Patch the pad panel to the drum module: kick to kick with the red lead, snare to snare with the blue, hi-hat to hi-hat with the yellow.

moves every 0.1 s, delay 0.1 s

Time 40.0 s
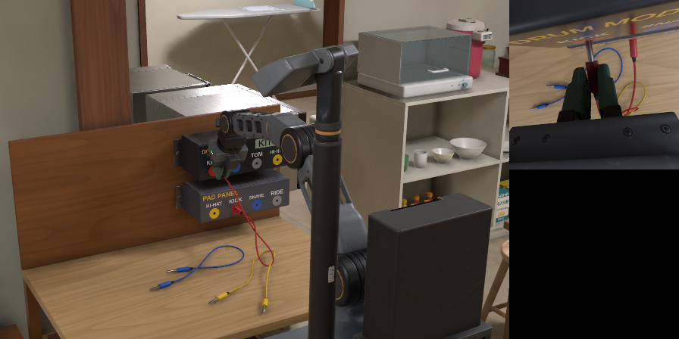C519 R475684785476587543588500548012e528634689

R493500512
R492500513
R492500514
R494500511
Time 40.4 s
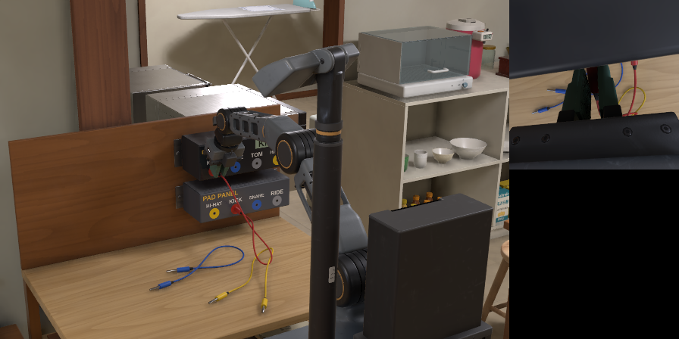C519 R473684789477588542588500548012e525639693

hold
hold
R498501503
R500501499
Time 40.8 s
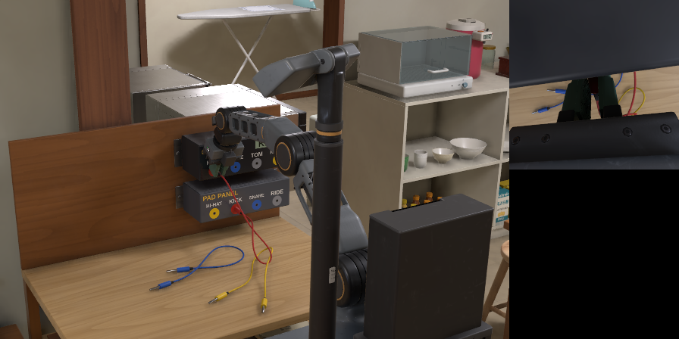C519 R473684789477588542588500548012e525640694

R501501498
hold
hold
R500500500
hold
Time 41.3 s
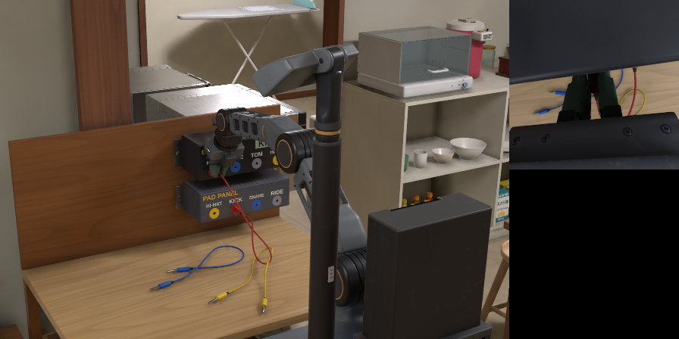C519 R473684789476587543588500548012e525638693

hold
hold
R500500499500500500522
hold
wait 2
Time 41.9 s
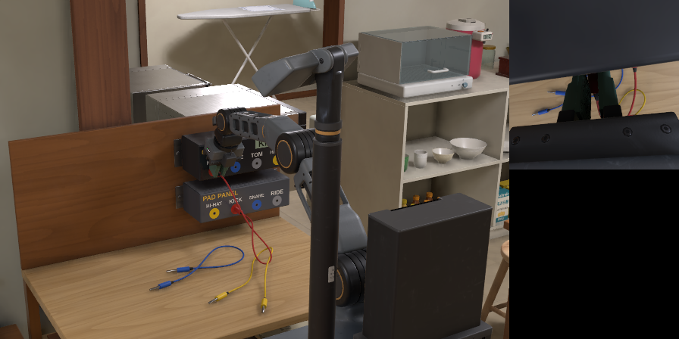C519 R473684789476587543588500548012e525639693

hold
hold
hold
hold
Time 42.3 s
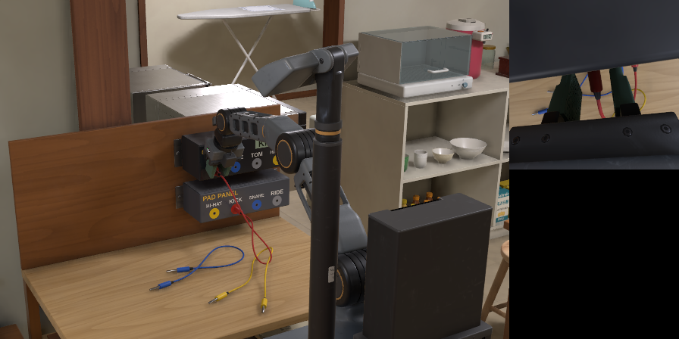C519 R473684789476587543588500548034e526638693

R500499500
R501493492500497500500
R502486482500492500500
R498486471500483499500
R491493463499475498500
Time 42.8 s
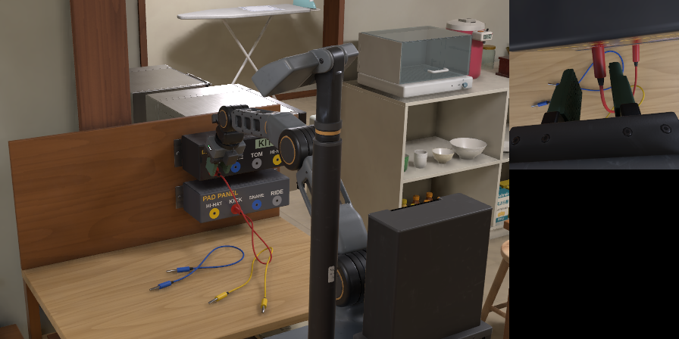C519 R474680783473587541583500555034e527635690

R483508459498468498500
R478523458498464498500
R476538461498461498500
R477545465499461498500
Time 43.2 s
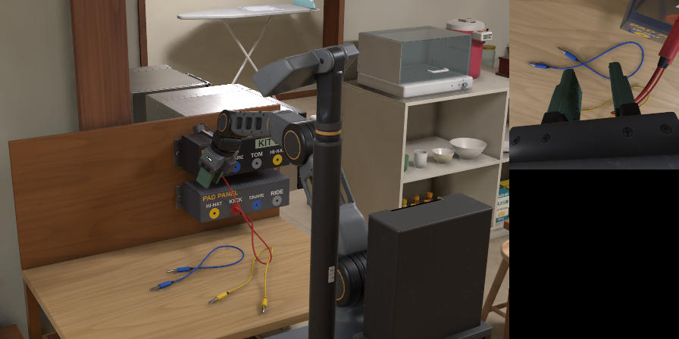C519 R466686766460589523548499587034e529630683

R480550467499460498500
R481552468499460498500
R480553468500460498500
R481553469501460498500
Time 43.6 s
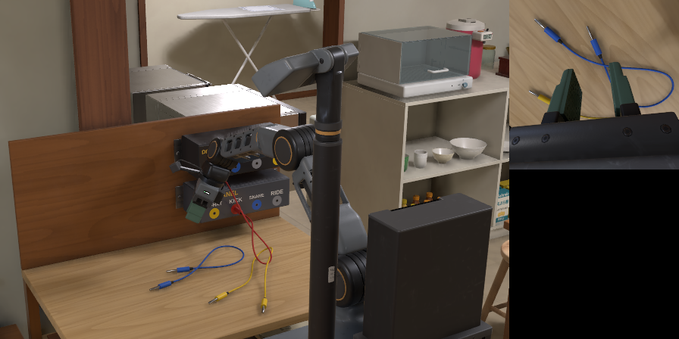C519 R457707753457590497492499600034e524634687

R483548472501464498500
R486543475501468498500
R489533481500476499500
R492525486500482499500
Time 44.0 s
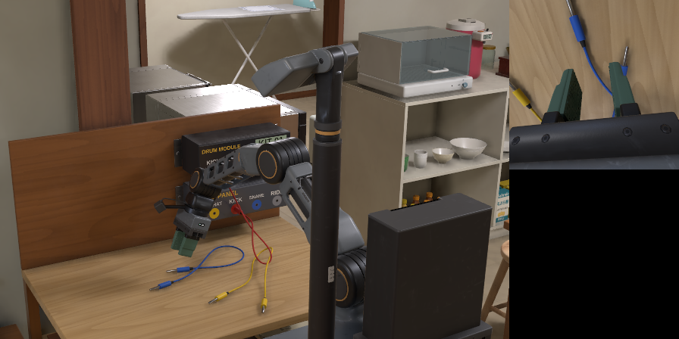C519 R450727741467592479445500584034e515644692

R496513493501490500500
R499504497501496500500
hold
hold
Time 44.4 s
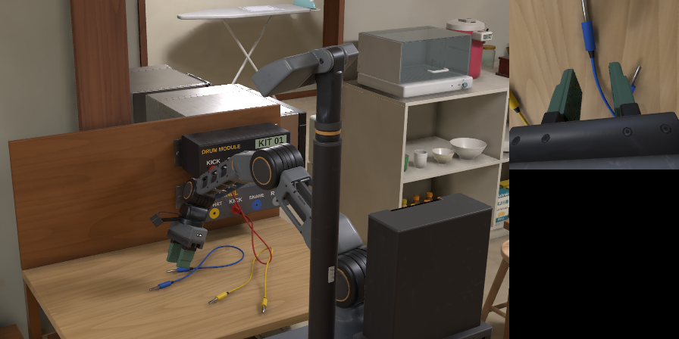C519 R448732738470592475435499576034e511648693

hold
hold
hold
R500500501
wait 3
R494503495497500503500
R489507489494501506500
